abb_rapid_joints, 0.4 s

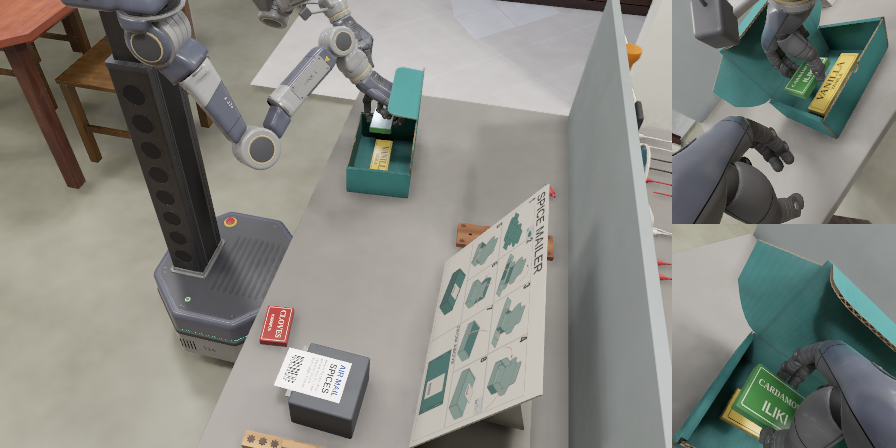R joints -2 39 -48 92 2 -93 47, 498 36 107, 0 0 -100, 100 7 0, 48, tips 16 14 124, 24 77 125, 5 77 125, -10 43 56, -22 42 51. L joints 82 41 -87 130 43 -84 9, 383 188 137, 0 0 -100, -91 42 0, 31, tips 15 -24 124, 23 -70 125, 6 -70 125, -10 -41 66, -22 -39 60. Torso joints 587. Base. Camera 698 -1132 942, -19 67 -72, 97 26 -1
T_ROB_R: MoveAbsJ [-2.4,39.0,-48.5,92.2,2.3,-92.7,47.1], vmax, fine, tool0;
T_ROB_R: g_MoveTo 48.2;
T_ROB_R: Set_thumb [15.9,14.0,124.3];
T_ROB_R: Set_index [23.9,77.5,125.1];
T_ROB_R: Set_middle [5.5,77.0,125.0];
T_ROB_R: Set_ring [-10.0,43.1,55.6];
T_ROB_R: Set_little [-21.9,41.8,50.5];
T_ROB_L: MoveAbsJ [81.5,41.0,-87.0,130.0,43.2,-84.2,9.1], vmax, fine, tool0;
T_ROB_L: g_MoveTo 31.4;
T_ROB_L: Set_thumb [14.9,-23.9,124.3];
T_ROB_L: Set_index [23.4,-70.3,125.2];
T_ROB_L: Set_middle [6.2,-70.1,125.3];
T_ROB_L: Set_ring [-9.5,-40.5,65.9];
T_ROB_L: Set_little [-21.6,-39.2,59.8];
Set_torso [586.7];
Set_base [0.0,0.0,0.0];

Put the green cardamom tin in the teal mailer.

T_ROB_R: MoveAbsJ [-0.1,33.0,-52.1,85.8,-1.5,-81.6,48.8], vmax, fine, tool0;
T_ROB_R: g_MoveTo 33.6;
T_ROB_R: Set_thumb [16.9,32.3,121.3];
T_ROB_R: Set_index [22.6,69.2,123.8];
T_ROB_R: Set_middle [5.2,67.4,122.4];
T_ROB_R: Set_ring [-10.1,43.3,55.2];
T_ROB_R: Set_little [-21.4,41.4,50.9];
T_ROB_L: MoveAbsJ [81.6,40.9,-87.1,130.0,43.2,-84.2,9.0], vmax, fine, tool0;
T_ROB_L: g_MoveTo 31.1;
T_ROB_L: Set_thumb [15.0,-23.7,124.3];
T_ROB_L: Set_index [24.1,-70.6,125.3];
T_ROB_L: Set_middle [6.2,-70.1,125.5];
T_ROB_L: Set_ring [-9.5,-40.5,66.0];
T_ROB_L: Set_little [-21.4,-39.2,59.9];
Set_base [0.0,-0.1,0.0];
